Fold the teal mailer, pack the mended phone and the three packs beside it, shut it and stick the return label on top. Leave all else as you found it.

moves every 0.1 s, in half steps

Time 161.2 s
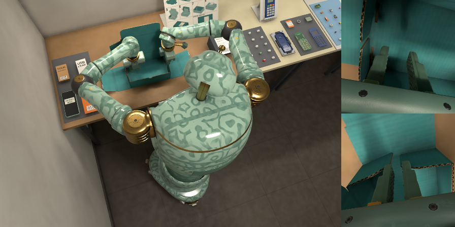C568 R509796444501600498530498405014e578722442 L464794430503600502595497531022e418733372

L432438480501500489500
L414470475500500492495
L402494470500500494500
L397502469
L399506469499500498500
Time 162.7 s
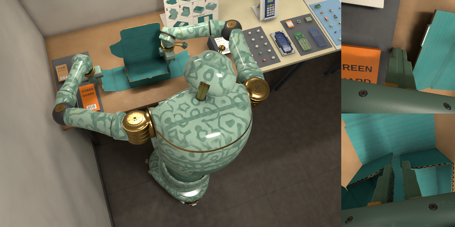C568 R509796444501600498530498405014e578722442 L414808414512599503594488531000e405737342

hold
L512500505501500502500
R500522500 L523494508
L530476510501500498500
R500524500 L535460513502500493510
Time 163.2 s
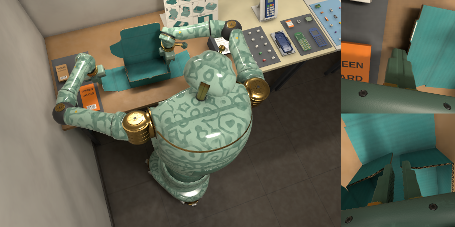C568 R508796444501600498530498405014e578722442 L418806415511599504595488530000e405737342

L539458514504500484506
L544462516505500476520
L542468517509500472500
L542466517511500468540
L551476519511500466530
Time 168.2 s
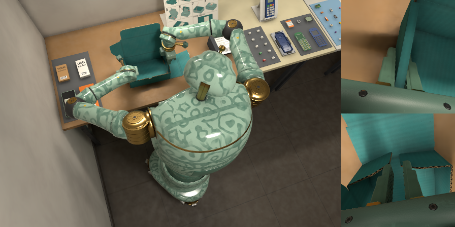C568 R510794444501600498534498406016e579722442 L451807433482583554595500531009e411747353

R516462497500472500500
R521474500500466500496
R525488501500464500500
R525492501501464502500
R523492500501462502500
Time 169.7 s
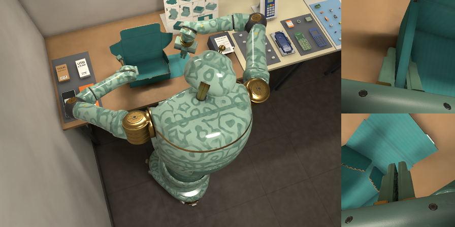C568 R530786447495600500598505480003e601711442 L451807433483583554595500531009e411747353

R524504518501464504500
R526504517500464506500
R526502517500464506495
R526504517501464504500
R528506519501466504500
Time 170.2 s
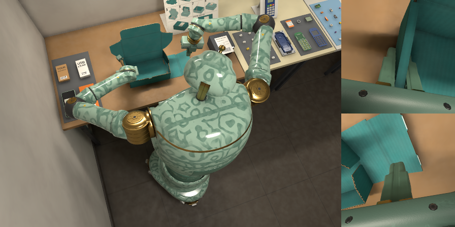C568 R537787451490599499598510515000e610712441 L451807433483583554595500531009e411747353

R542516521499468504500
R552530522499474504500
R543552519501484502500
R529574513
R512584505
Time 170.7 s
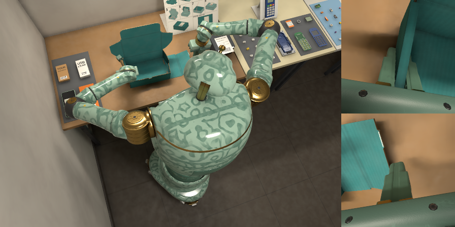C568 R547800456488599496594512530000e618718439 L451807433483583554595500531009e411747353

R502580501
R498550501
R498516501
hold
hold
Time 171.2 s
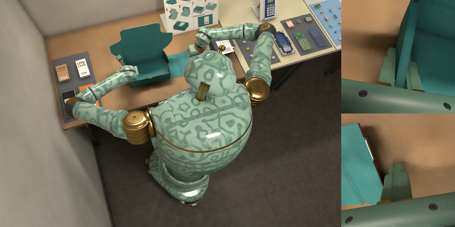C568 R547809456488599497595512530000e617724440 L451807433483583554595500531009e411747353

R487498498
R475494493501502498500
R475482493
R477468494499500502500
R469460492496500509500
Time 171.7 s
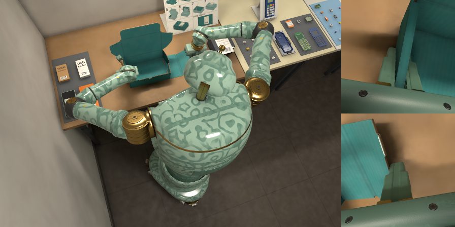C568 R542804454487599497595513530000e614722441 L451807433483583554595500531009e411747353

R457458488494500516512
R454460486493500525500
R455464488490500532540
R448472486488500537540
R439482482488500537540
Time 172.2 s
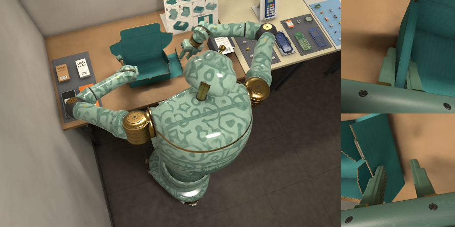C568 R529794450462592488588540527046e617724440 L451807433483583554595500531009e411747353

R432494480489500534532
R427502477492500531529
R425504478497502524500
R427504479502504514494
R429504483513508502500
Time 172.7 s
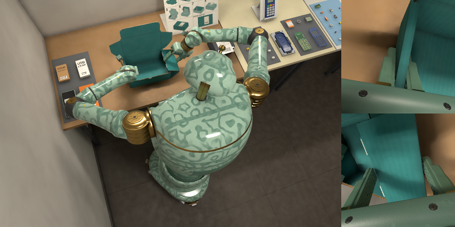C568 R510794444444582487578557525070e612733441 L451807433483583554595500531009e411747353

R437504489523514493488
R458506498527514486500
R476512503529510483490
R484516509531508485490
R491518513531508485490
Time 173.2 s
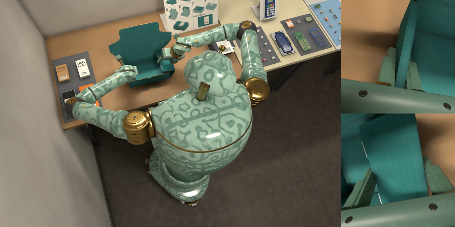C568 R503796444459590516589535530068e595725443 L450807433482583553595501531009e411747353

R497520518529508485500
R500522521530510481500
R500522521530510481500
R504524522532510480490
R507530525529510479500
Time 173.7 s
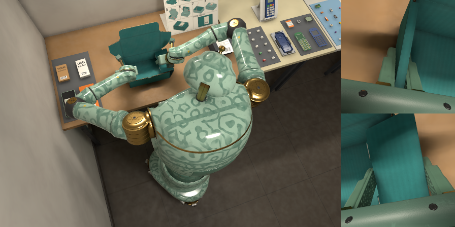C568 R502798446472587541593515533066e582720442 L450807433482583553595501532009e412747353

R512534528524508481500
R515540531522508483500
R520544534521510486500
R523540529515510485500
R526540526
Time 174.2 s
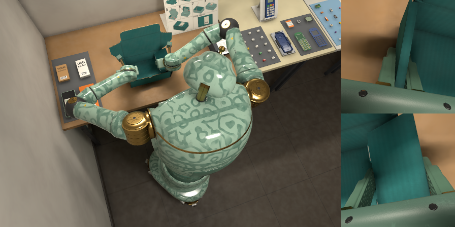C568 R502800447476581553594505534066e573718440 L451807433481583553595500532009e412748354

hold
hold
hold
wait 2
R526542524502510487507
R525546522
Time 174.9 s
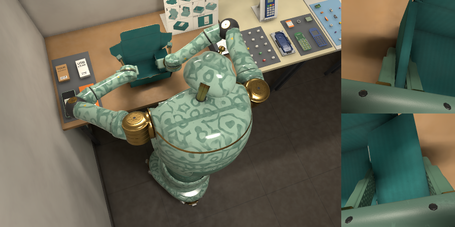C568 R501800447475581553594506534065e573719440 L451807433481583553595500532009e412748354

R525550520502510487507
R519538515501508489507
R516520512500508492507 L494514500
R516510512501506496500
R514508513
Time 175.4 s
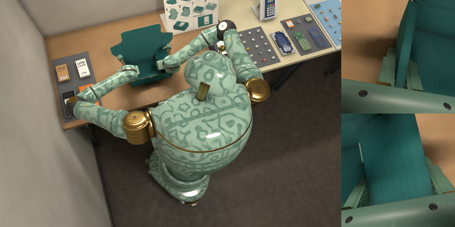C568 R503805448480582554595502532068e571721440 L452807434482583553595500532010e412748354

R513508511
hold
hold
R517512516501506498490
R520514519501508498500
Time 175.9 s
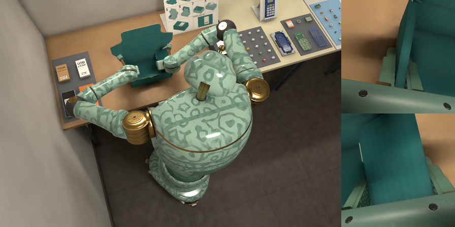C568 R503805448480582554595502532067e571721440 L452807434482583553595500532010e412748354

R522506519
R522500519
R520498519
R517500516
hold
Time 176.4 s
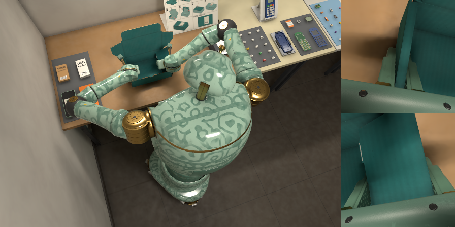C568 R503804449480582554595501532067e571720440 L452807434482583553595500532010e412748355

hold
hold
R517510514501508498507
R514516513
R513518511501508498507
R511522509
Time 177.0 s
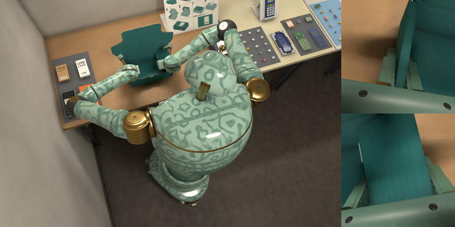C568 R503805449480581555595502532068e571720440 L452807434482583553595501532010e412748355

R511528509499506496507
R511532509
R512536511503506497507
R512540511
R510538512
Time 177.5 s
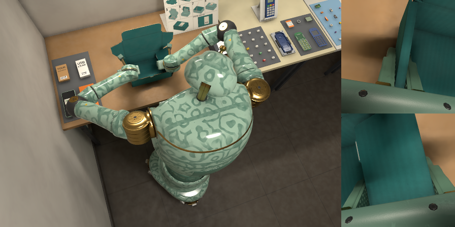C568 R504806449482583552595501531068e571721440 L452807434482583553595501532010e412748355

hold
hold
R513520517507504502490
R517506522
R517496522
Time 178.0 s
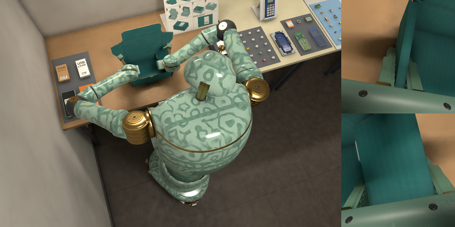C568 R504806449482583552595501532068e571721440 L452807434481583553595501533010e412748355

R517490522
R518490518
R518498518
hold
hold
hold
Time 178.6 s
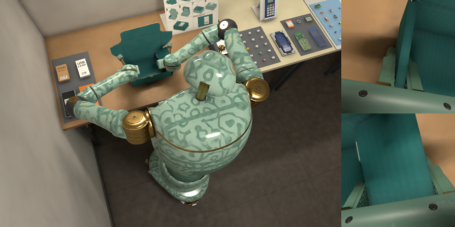C568 R504804449480582553595502533068e572720440 L452807434482583553595500532010e412748355

R517508516504508499507
R517514514
R514516513503508497507
R512520511501506498507
R512526511
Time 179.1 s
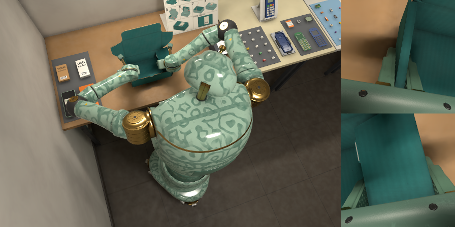C568 R504805449480582554595502531070e572721440 L452807434481583553595501532010e413748355

R512530511
R512536511503504497507
R512540511
hold
R512538511
